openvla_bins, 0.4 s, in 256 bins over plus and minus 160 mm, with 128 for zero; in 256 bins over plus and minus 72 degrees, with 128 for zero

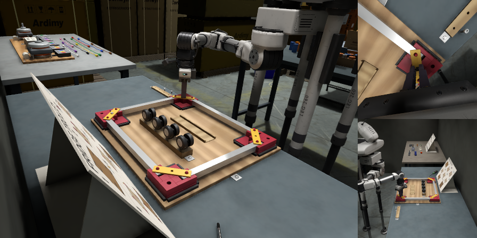R 21 -107 1048, -5 89 45, 3 -45 89, 10. Base. Camera 420, 5 -89 -45

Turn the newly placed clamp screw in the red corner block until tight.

128 128 128 124 200 164 0 128 128 128
